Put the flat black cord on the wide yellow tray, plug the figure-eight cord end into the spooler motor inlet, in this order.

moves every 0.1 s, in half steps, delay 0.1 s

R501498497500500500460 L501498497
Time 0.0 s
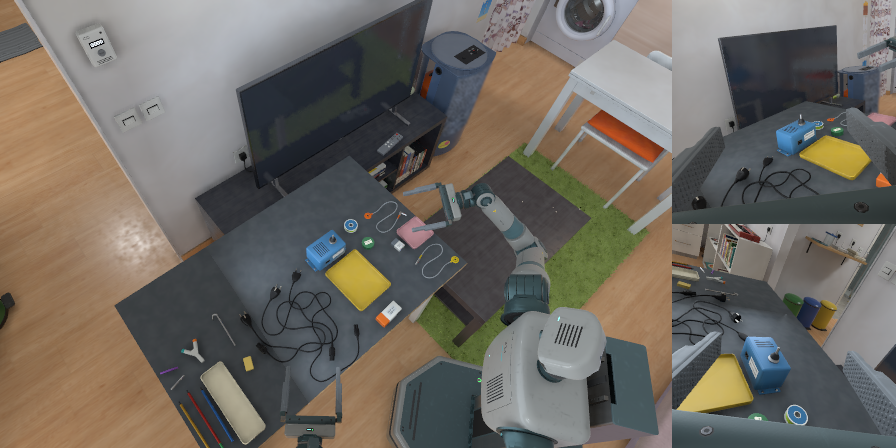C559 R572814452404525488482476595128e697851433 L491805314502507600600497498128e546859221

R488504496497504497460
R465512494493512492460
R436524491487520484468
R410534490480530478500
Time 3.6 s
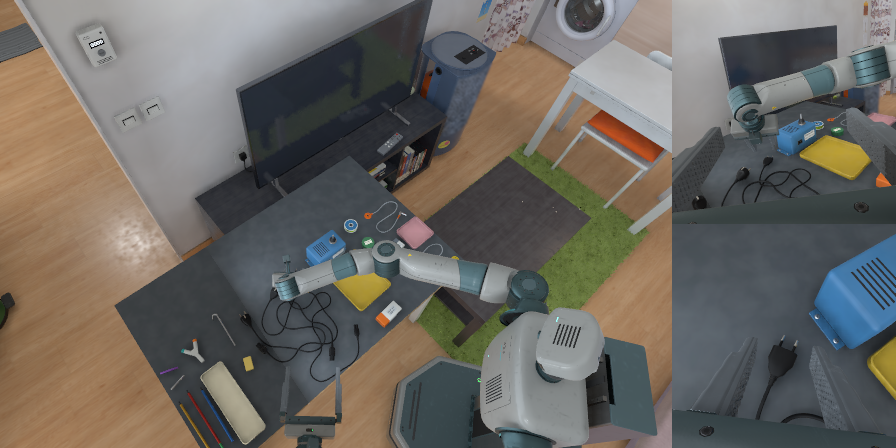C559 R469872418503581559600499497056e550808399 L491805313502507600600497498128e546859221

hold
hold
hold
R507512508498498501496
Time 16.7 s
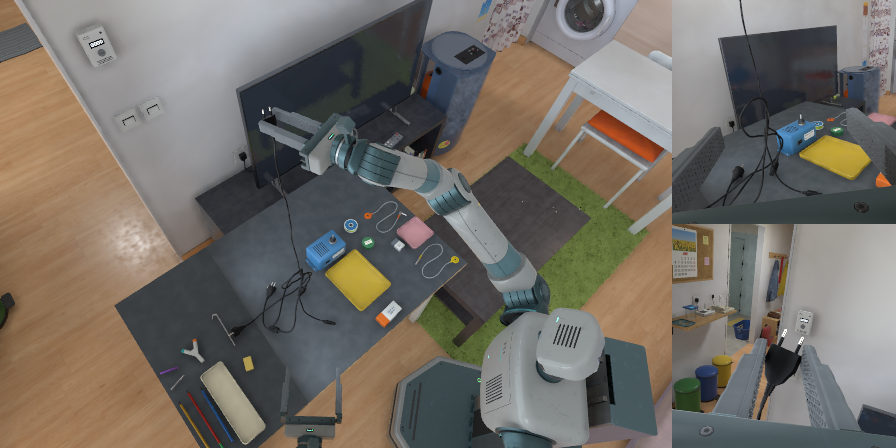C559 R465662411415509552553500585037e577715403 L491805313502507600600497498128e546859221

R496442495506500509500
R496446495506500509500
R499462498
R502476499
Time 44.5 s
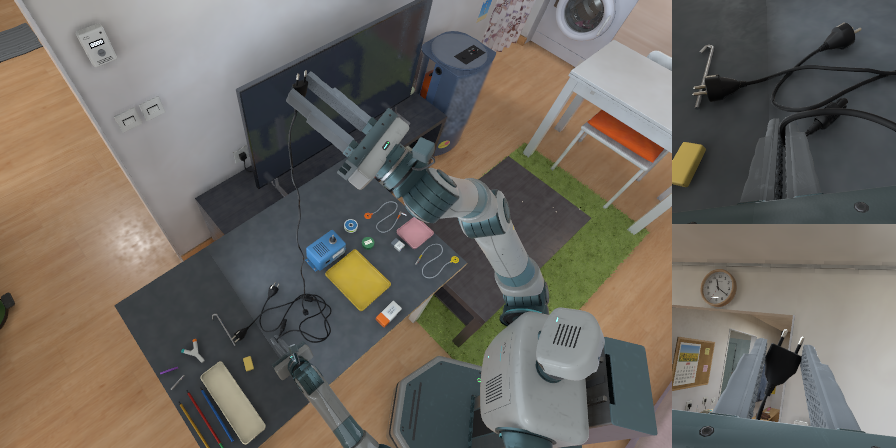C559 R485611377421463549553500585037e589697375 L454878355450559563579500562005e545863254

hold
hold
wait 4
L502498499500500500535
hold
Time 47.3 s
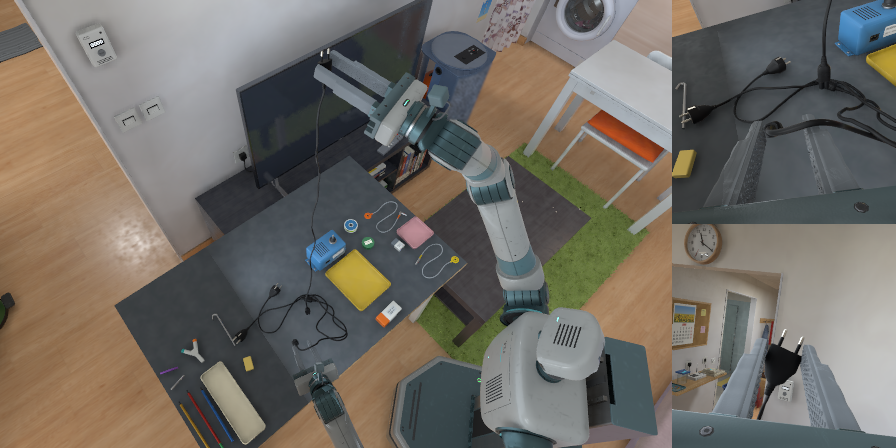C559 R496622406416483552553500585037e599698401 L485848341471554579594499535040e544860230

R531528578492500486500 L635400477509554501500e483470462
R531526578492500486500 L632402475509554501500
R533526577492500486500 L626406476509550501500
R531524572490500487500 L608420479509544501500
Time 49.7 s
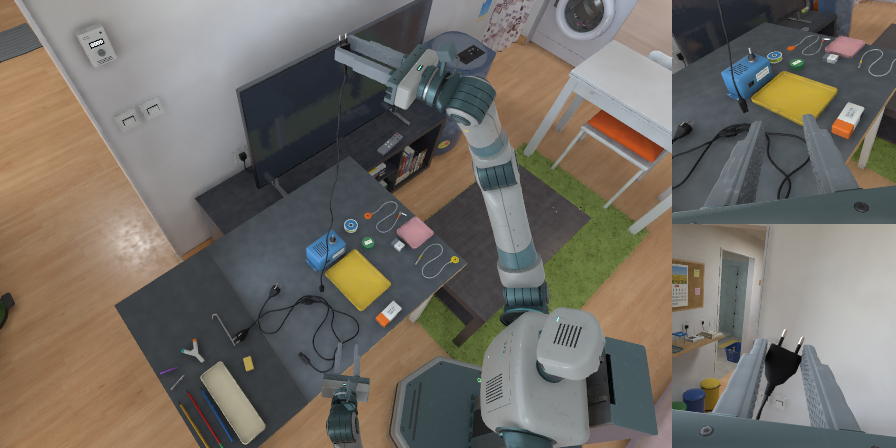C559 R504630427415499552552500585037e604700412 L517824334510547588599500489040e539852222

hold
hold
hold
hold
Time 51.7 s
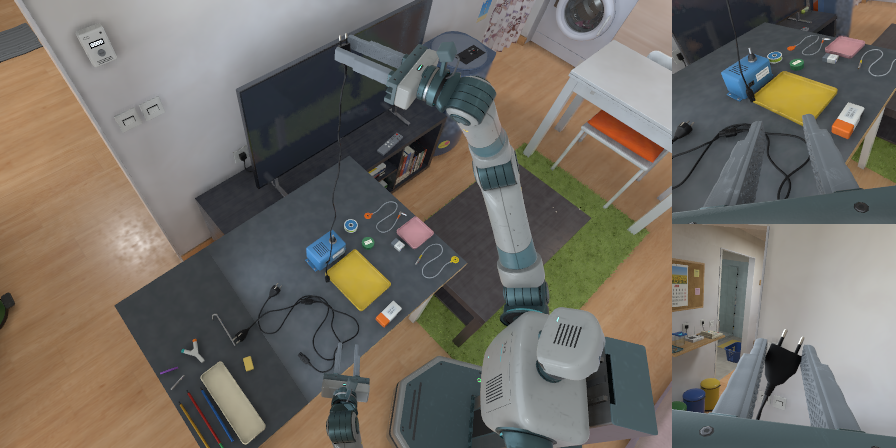C559 R504630427415499552552500585037e604700412 L517824334510547588599500489040e539852222

hold
hold
hold
hold
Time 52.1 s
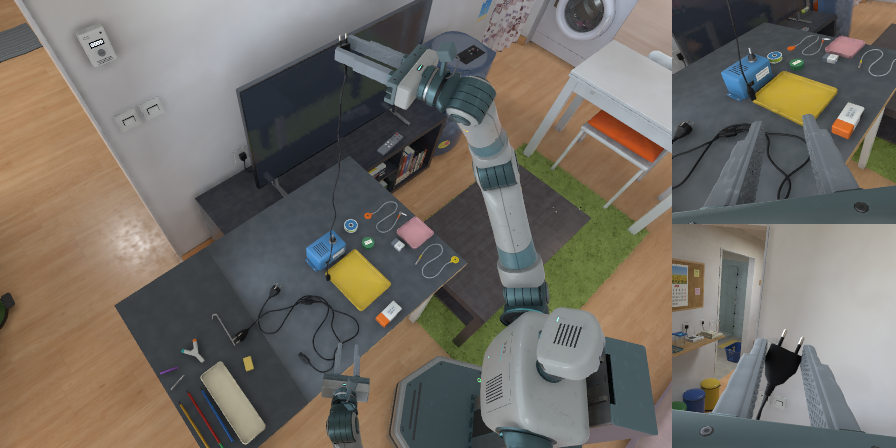C559 R504630427415499552552500585037e604700412 L517824334510547588599500489040e539852222

hold
hold
hold
hold
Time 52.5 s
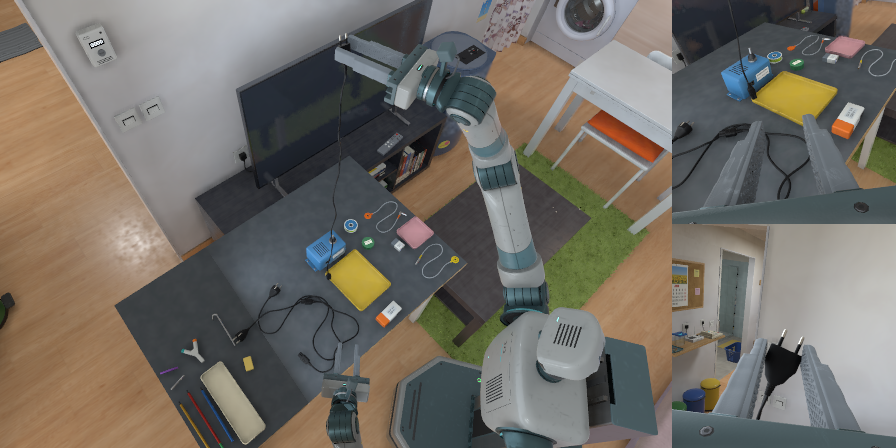C559 R504630427415499552552500585037e604700412 L517824334510547588599500489040e539852222

hold
hold
hold
hold
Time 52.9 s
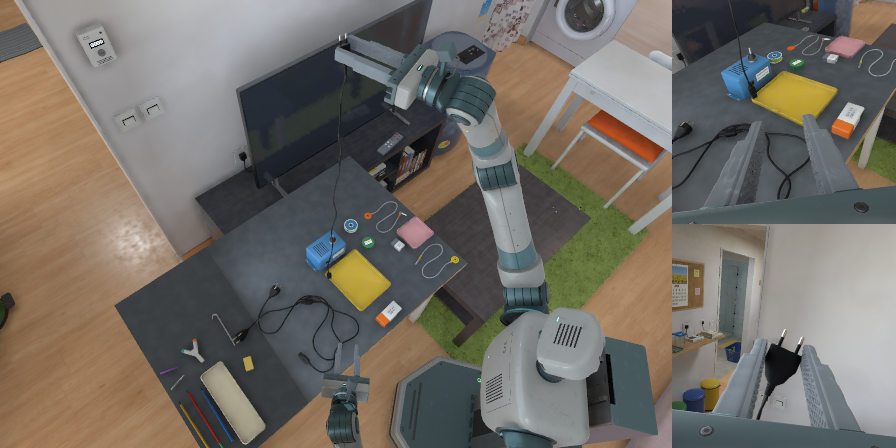C559 R504630427415499552552500585037e604700412 L517824334510547588599500489040e539852222

hold
hold
hold
hold
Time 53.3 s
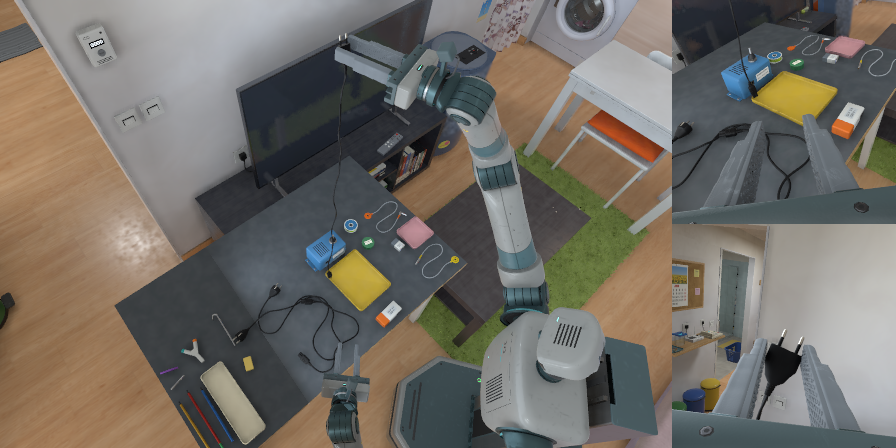C559 R504630427415499552552500585037e604700412 L517824334510547588599500489040e539852222

hold
hold
hold
hold
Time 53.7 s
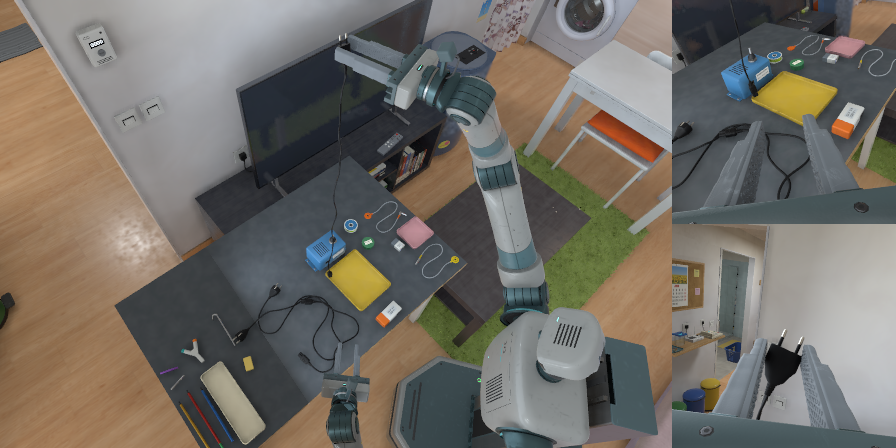C559 R504630427415499552552500585037e604700412 L517824334510547588599500489040e539852222

hold
hold
hold
hold
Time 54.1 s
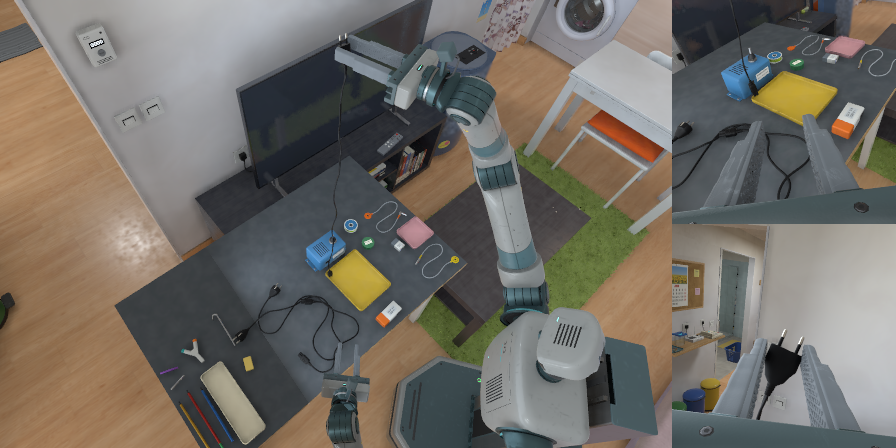C559 R504630427415499552552500585037e604700412 L517824334510547588599500489040e539852222

hold
hold
hold
hold
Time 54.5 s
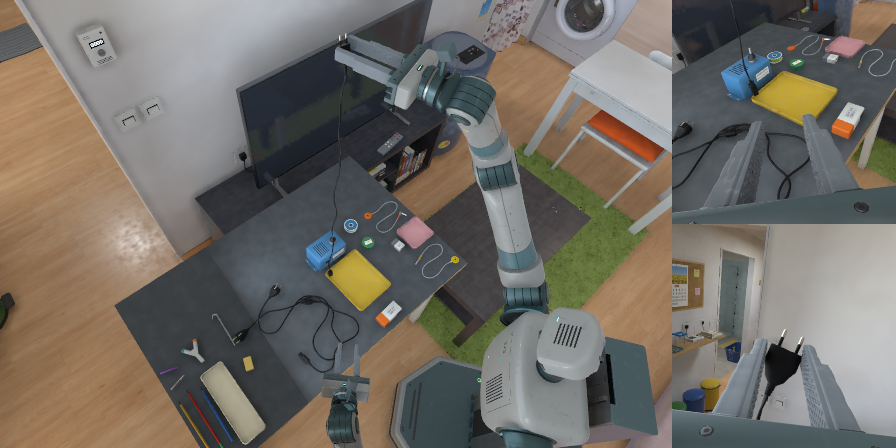C559 R504630427415499552552500585037e604700412 L517824334510547588599500489040e539852222

hold
hold
hold
hold
hold
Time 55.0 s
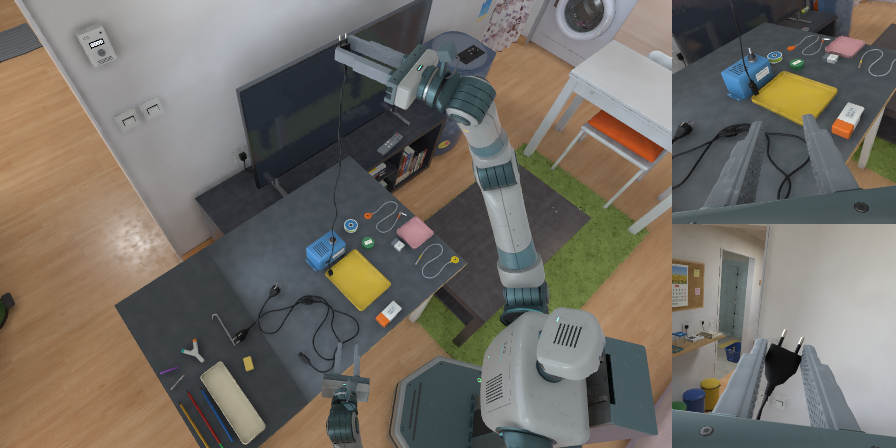C559 R504630427415499552552500585037e604700412 L517824334510547588599500489040e539852222

hold
hold
hold
hold
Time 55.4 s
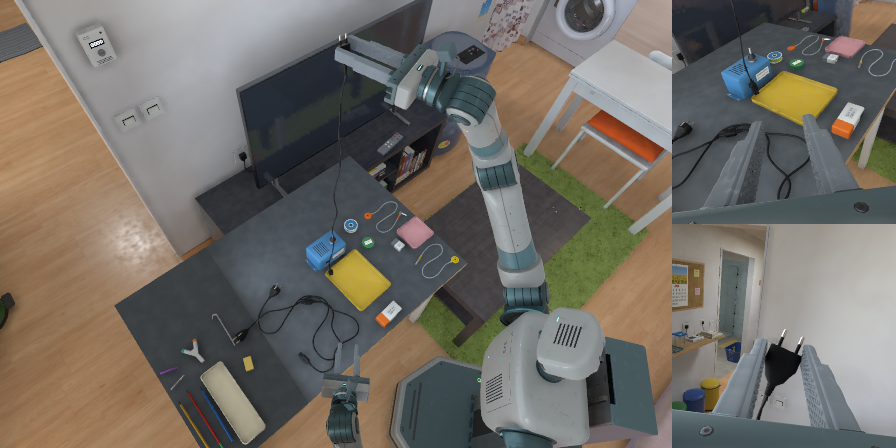C559 R504630427415499552552500585037e604700412 L517824334510547588599500489040e539852222

hold
hold
hold
hold
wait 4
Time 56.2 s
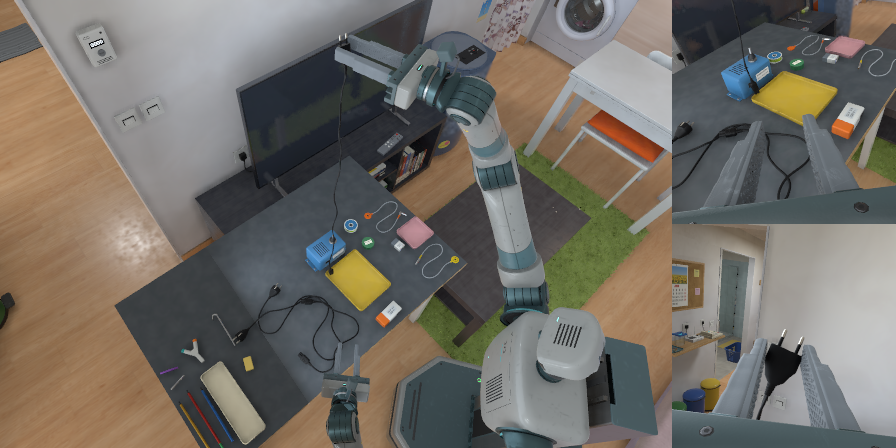C559 R504630427415499552552500585037e604700412 L517824334510547588599500489040e539852222

hold
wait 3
R506520500
R513544501499500498500
R533566506498500494500
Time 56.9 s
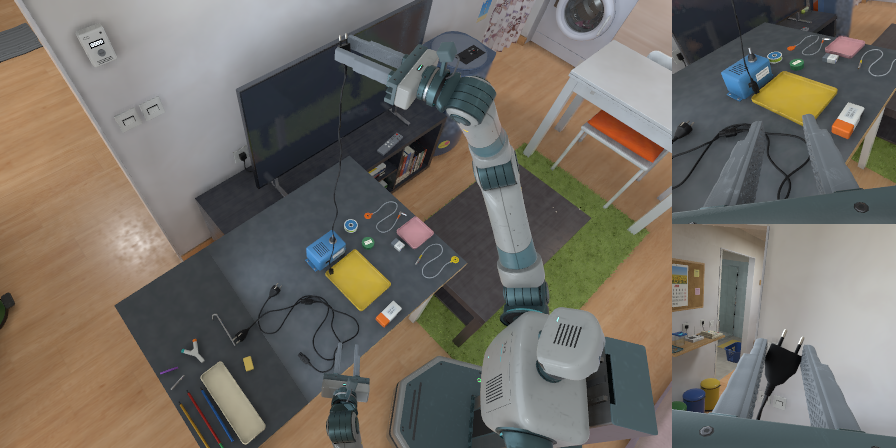C559 R504630427415499552552500585037e604700413 L517824334510547588599500489040e539852222

R558574509495498493500
R586576511495498493500
R610576510494498491500
R622580510494500491500
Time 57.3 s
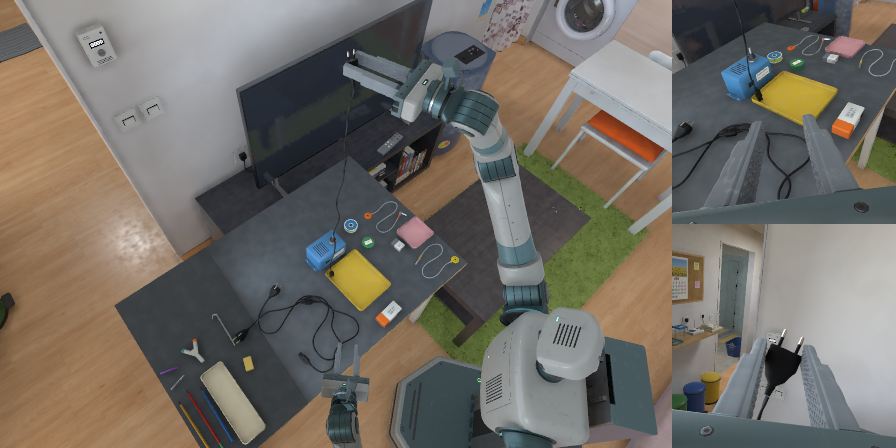C559 R510640428415502552552500585037e610706425 L517824334510547588599499489040e539852222

R624588509494500490500
R614602504493500488500e568546574
R595618501492500486500e559548567
R565632496491500482500e543550558
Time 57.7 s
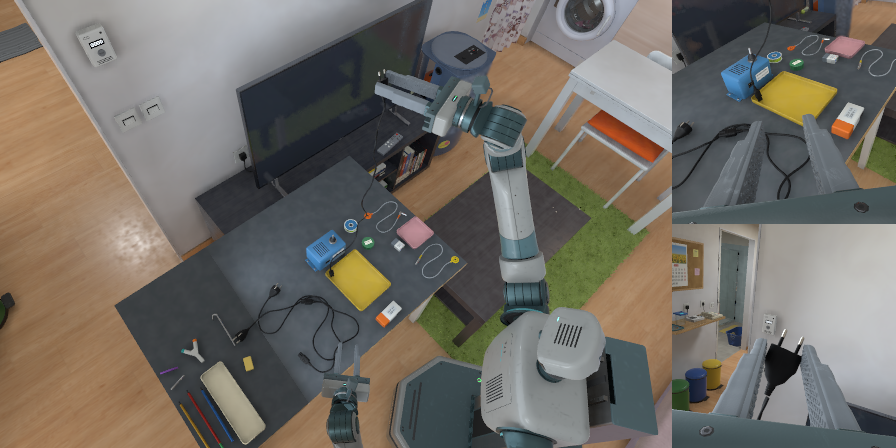C559 R528653429415506552552500585037e621712438 L517824334510547588599500489040e539852222

R535640490490500480500e521548548
R511626489491500482500
R500600489492500486500
R499564492
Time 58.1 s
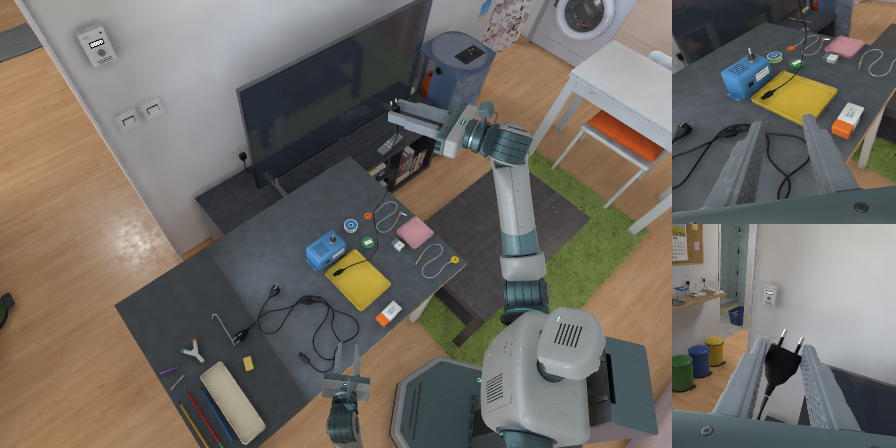C559 R535673429416515551552500585037e626720446 L517824334510547588599500489040e539852222

hold
hold
hold
hold
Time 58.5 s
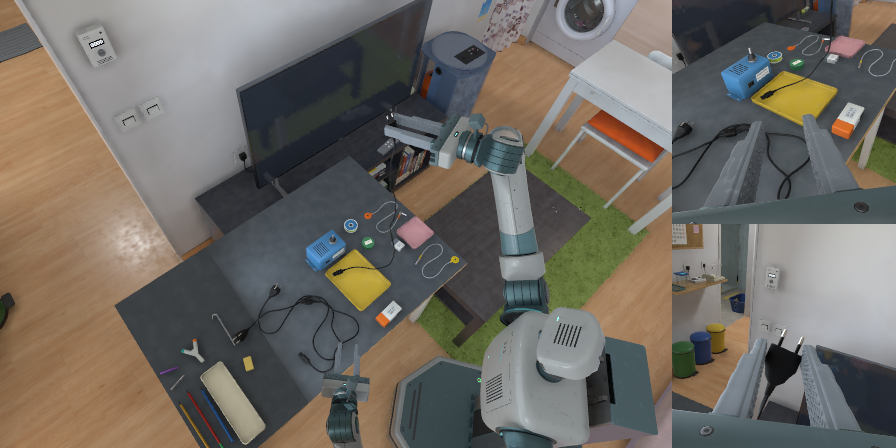C559 R535682428416519551552500585037e626723448 L517824334510547588599500489040e539852222

hold
hold
hold
R500496496
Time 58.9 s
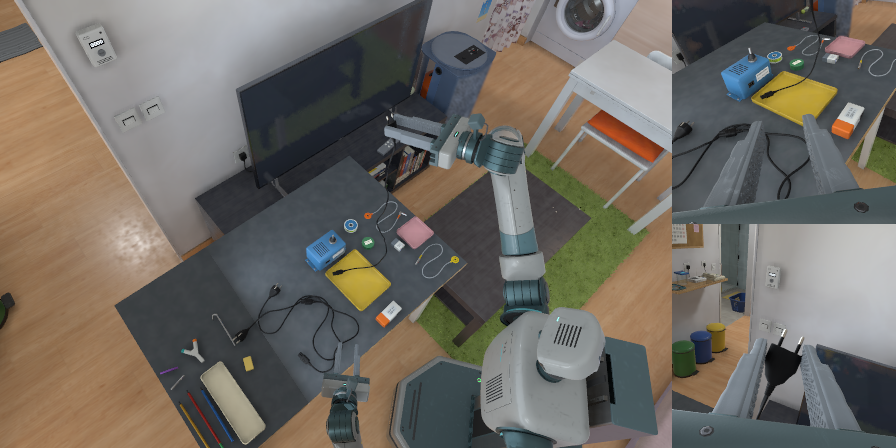C559 R535682428416520551552500585037e626723448 L517824334510547588599500489040e539852222

hold
hold
hold
hold
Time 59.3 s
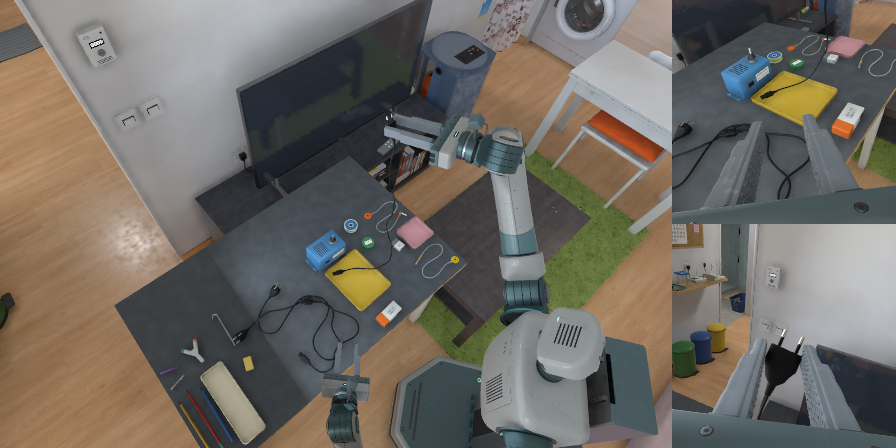C559 R535682428416519551552500585037e626723448 L517824334510547588599500489040e539852222

hold
hold
hold
hold
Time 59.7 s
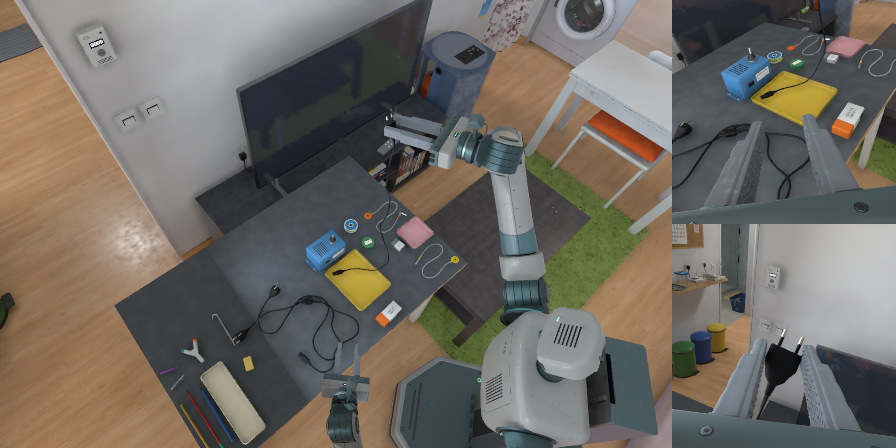C559 R535682428416519551552500585037e626723448 L517824334510547588599500489040e539852222

hold
hold
hold
hold
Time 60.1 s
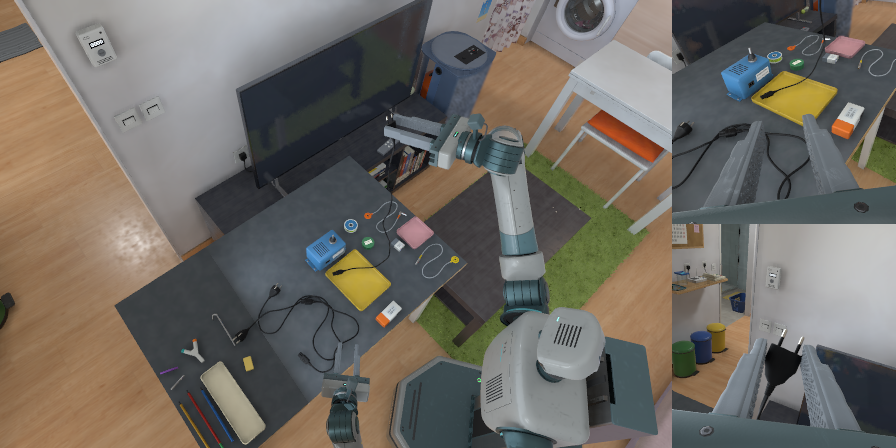C559 R535682428416519551552500585037e626723448 L517824334510547588599500489040e539852222

hold
hold
hold
hold
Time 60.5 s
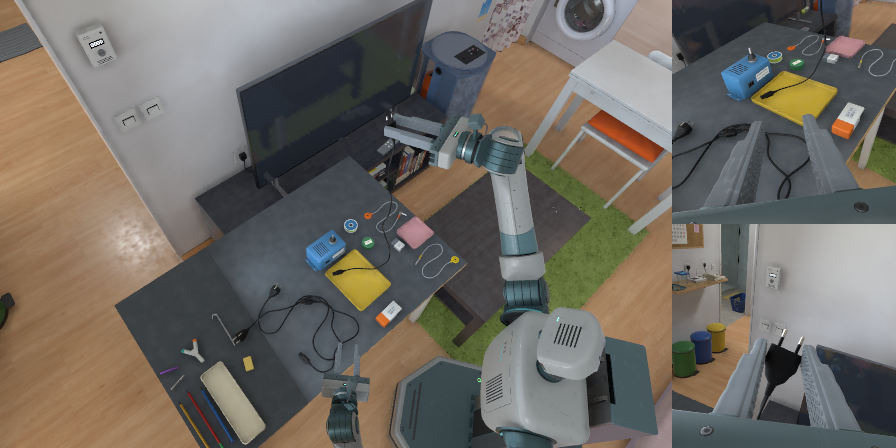C559 R535682428416519551552500585037e626723448 L517824334510547588599500489040e539852222

hold
hold
hold
hold
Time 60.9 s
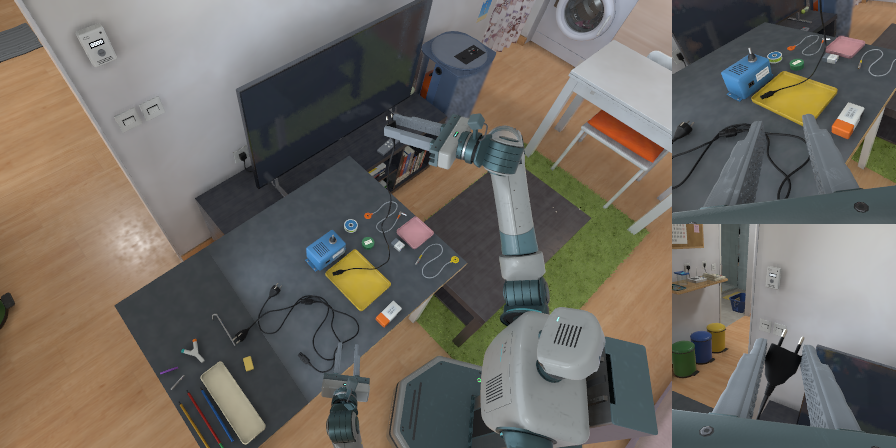C559 R535682428416519551552500585037e626723448 L517824334510547588599500489040e539852222

hold
hold
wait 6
R500500496
R490512491499500498500
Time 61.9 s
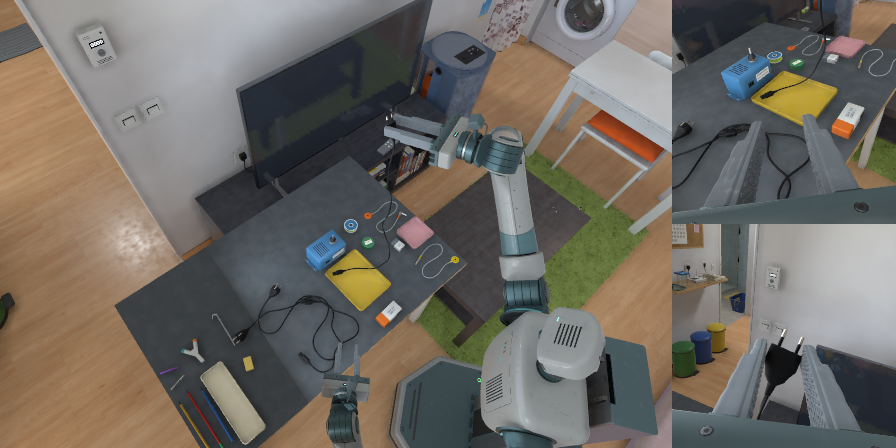C559 R535682428416519551552500585037e626723448 L517824334510547588599500489040e539852222

R475528486498500494500
R453550478495500493500
R434570475494500490500
R421586475493500488500
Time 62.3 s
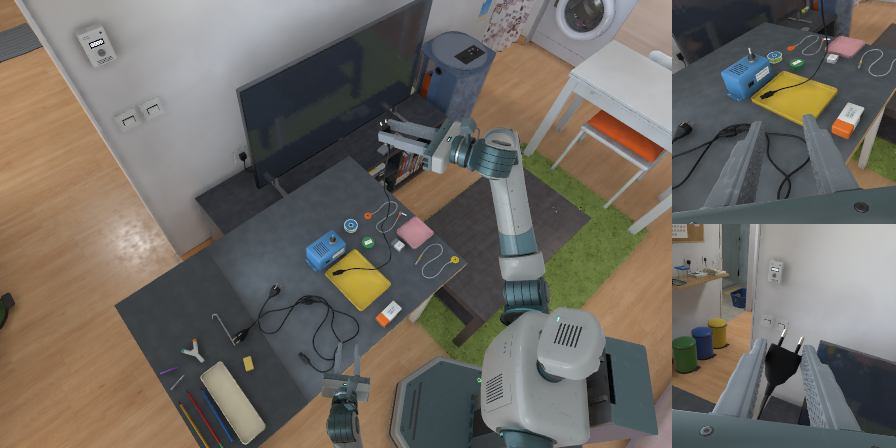C559 R529688426417523551552500585037e622723447 L517824334510547588599500489040e539852222

R416594479492500486500e448518495
R416602490492500486500
R419604502490500485500
R423604511490500485500
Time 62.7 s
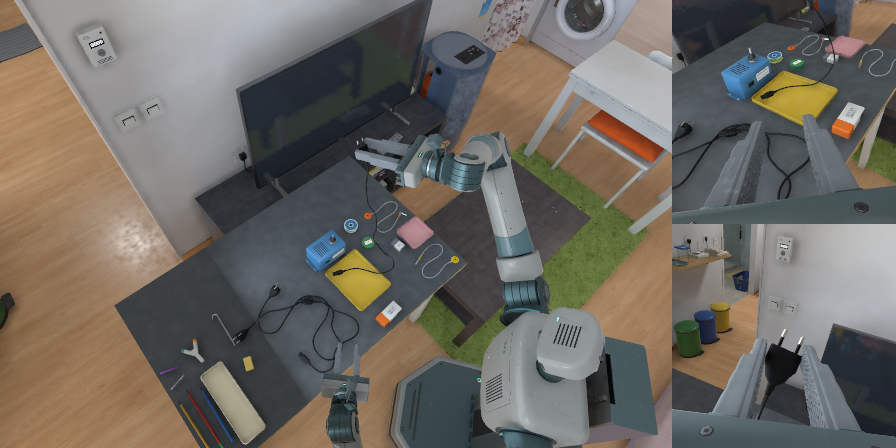C559 R516703424419531550552500585037e614727447 L517824334510547588599500489040e539852222

R429598515490500487500
R439584515493500488500
R456564513496500491500
R472538507
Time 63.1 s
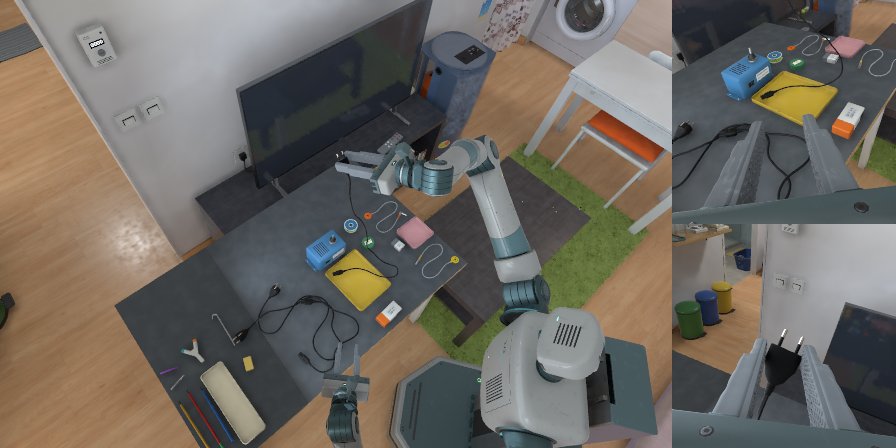C559 R505717427422539548552500585037e609732448 L517824334510547588599499489040e539852222

R488518503
hold
hold
hold
